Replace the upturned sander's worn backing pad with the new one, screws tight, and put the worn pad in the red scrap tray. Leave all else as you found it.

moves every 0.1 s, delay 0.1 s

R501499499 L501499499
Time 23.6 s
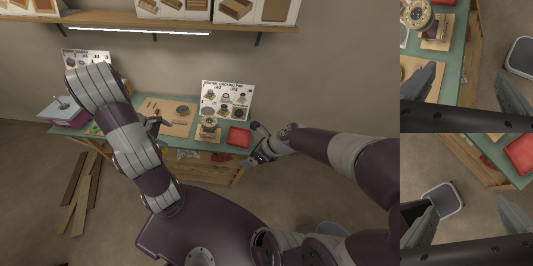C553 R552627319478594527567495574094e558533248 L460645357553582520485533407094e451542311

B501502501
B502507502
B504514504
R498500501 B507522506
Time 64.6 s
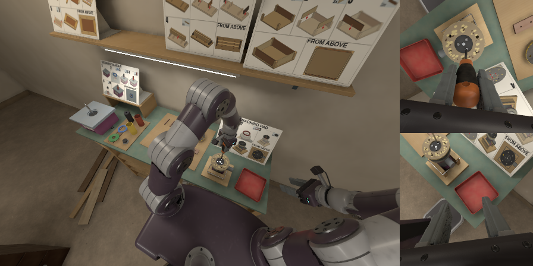C553 R597652297471582550586500550051e587542255 L536667350500600500448500585033e506555318

L498500500499444499500
L499499499499445499500
L498499499500445499500
L499499499500444499500
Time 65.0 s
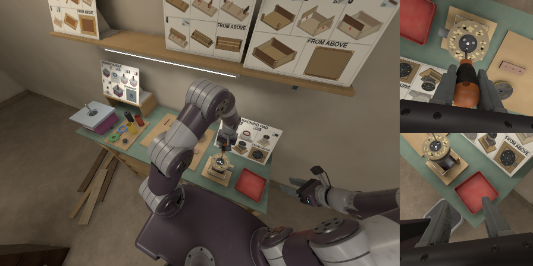C553 R597652297471582550586500550051e587542255 L536667350500600500402500521033e506555318

L499500499500444499500
Re499500500 L499500499500445499500e503498502
L499499499500445499500
L499499499500444499500
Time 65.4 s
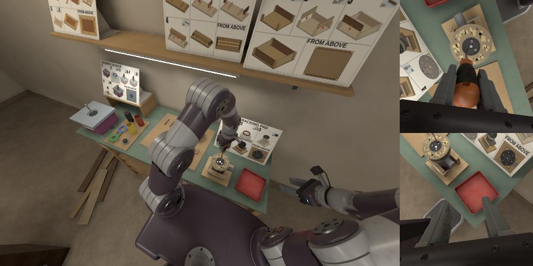C553 R597652297471582550586500550051e587543255 L536667350500600500417500444033e506555318

L499500499500447499500
L499500499500466499500
hold
hold
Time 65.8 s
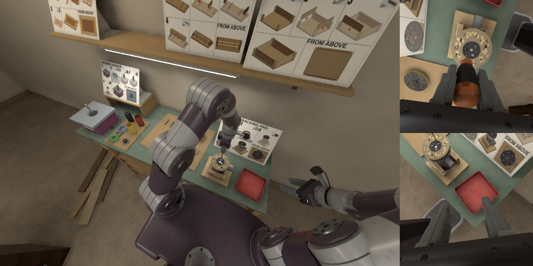C553 R597652297471582550586500550051e587543255 L536667350500600500464500407033e507554319

hold
L499496500500508499500
L498493500500519499500
L499493500500535500500
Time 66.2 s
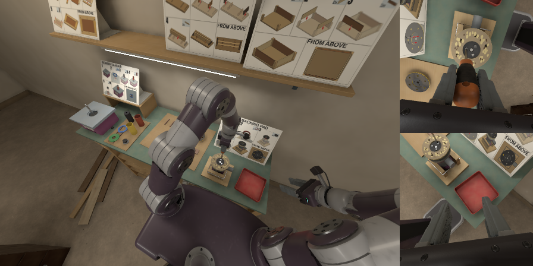C553 R597652297471582550586500550051e587543255 L536667350500600500457500410033e506554318

L498497499501549501500
L499499499501556501500
L499499499500556500500
L499499500500557500500
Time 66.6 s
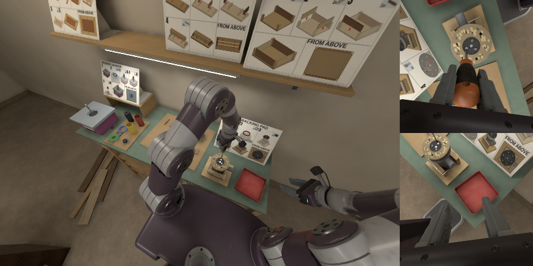C553 R597652297471582550586500550051e587543255 L536666350500600501409500458033e506553318

L499499500500557501500
L499499499500557501500
L499499499500557500500
L499499499501557500500
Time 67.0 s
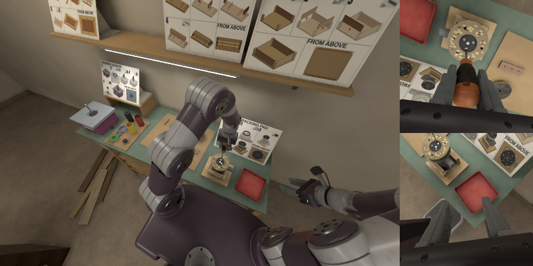C553 R597652297471582550586500550051e587543255 L536666350500600500408500539033e506554318

L499499499501558500500
L499499499501558501500
L499499500500557501500
L499499500500557500500
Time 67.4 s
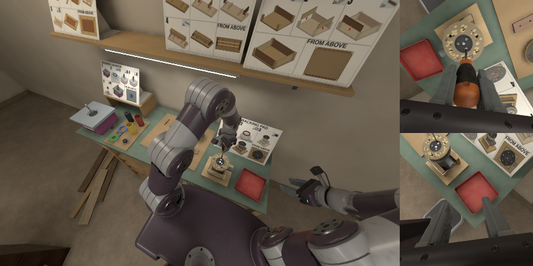C553 R597652297471582550586500550051e587543255 L536666350500600500467500594033e506554318

L499499499500557500500
L499498499501557500500
L498498498501557500500
L498499498501558500500
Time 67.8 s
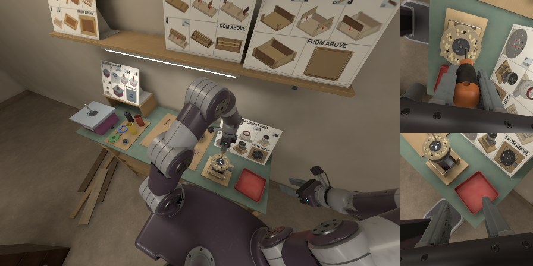C553 R597652297471582550586500550051e587543255 L536666350500600500547500588033e506554318

L498500499501558500500
L499499499500557501500
L499499499500557501500
L498499499500557500500
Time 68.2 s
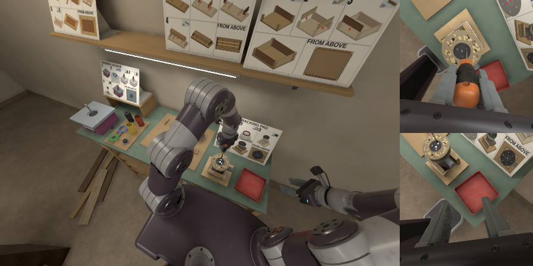C553 R597652297471582550586500550051e587543255 L536666350500600500597500524033e506554317

L498500499501555500500
L498503499501543500500
L499505499500523500500
L499504500500491499500
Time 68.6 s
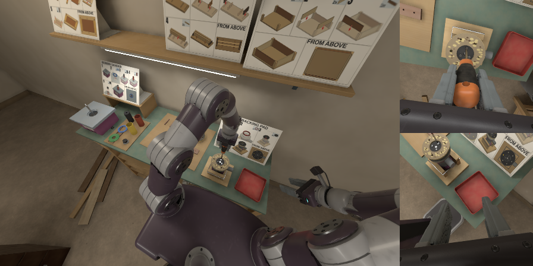C553 R597652297471582550586500550051e587543255 L536667350500600500590500457033e506554317

L499501500500462499500
L499500500500447499500
L499500500500444500500
L499500500500443500500
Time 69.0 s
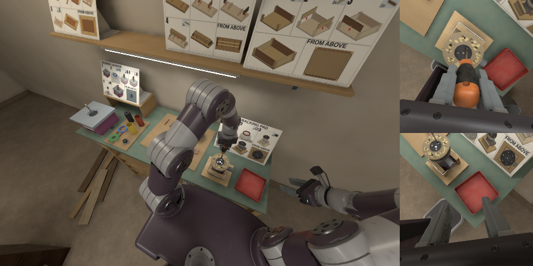C553 R597652297471582550586500550051e587543255 L536667350500600500600500509033e506555318

L499500500500444499500
L499500500500444499500
L498500500500444499500
L499500500500444499500
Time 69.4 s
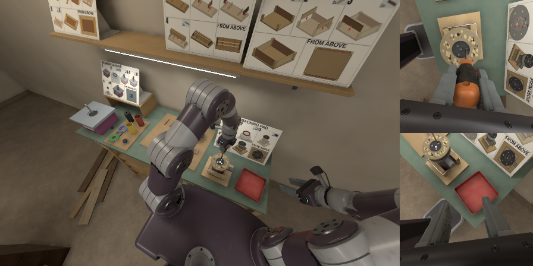C553 R597652297471582550586500550051e587543255 L536667350500600500562500579033e506555318

L499500500500444500500
L499500500500444500500
L498500500500445499500
L498500500500444499500
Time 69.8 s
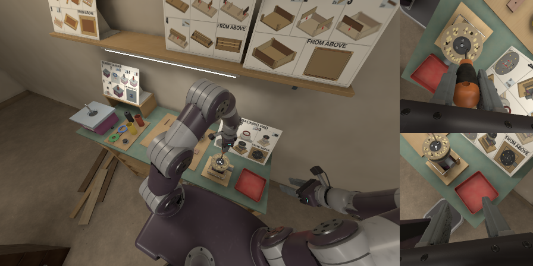C553 R597652297471582550586500550051e587543255 L536667350500600500485500599033e506555318

L498500500500444499500
L498500499500444499500
L498500499500444499500
L499500499500444499500
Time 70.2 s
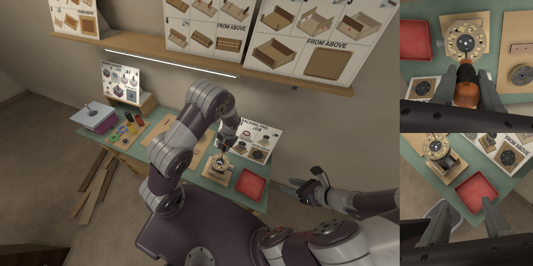C553 R597652297471582550586500550051e587543255 L536667350500600500418500557033e506555318

L499500500499444499500
L499500500499444499500
L499500499500445499500
L499500499500444499500
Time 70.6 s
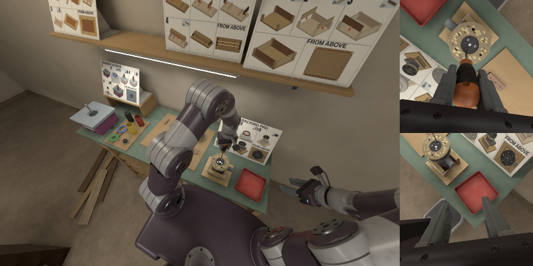C553 R597652297471582550586500550051e587543255 L536667350500600500402500480033e506555318

L499500499500444499500
L499500499500445499500
L499500499500448499500
L499500499500467499500
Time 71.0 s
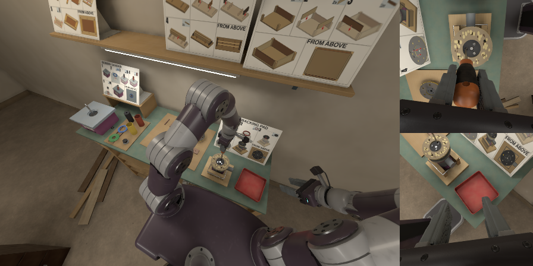C553 R597652297471582550586500550051e587543255 L536667350500600500447500415033e506555318

L499500499500487499500
hold
hold
L499496499500508500500
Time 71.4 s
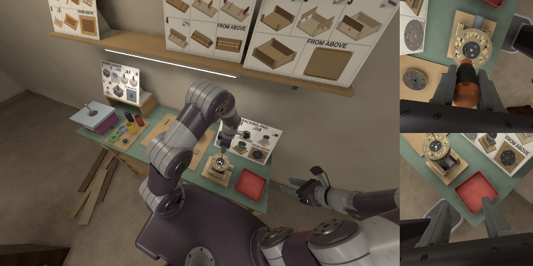C553 R597652297471582550586500550051e587543255 L536667350500600500465500406033e506555318

L499493500500519500500
L498494500500536500500
L498497499501549500500
L498499499501556500500
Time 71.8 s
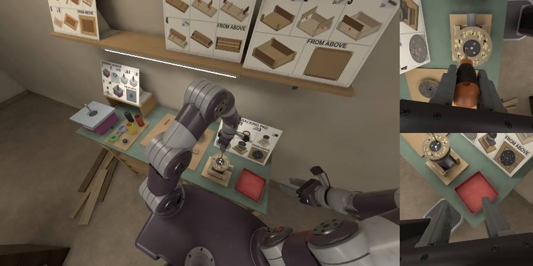C553 R597652297471582550586500550051e587543255 L535666350500600500434500425033e505554317

L499499499500557500500
L499499500500557501500
L499499500500557501500
L499499500500558501500
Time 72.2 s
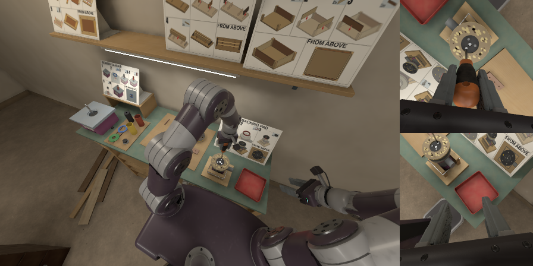C553 R597652297471582550586500550051e587543255 L536666350500600500400500498033e505554317

L499499499500557500500
L499499499501557500500
L499499499501557500500
L499499499500558500500
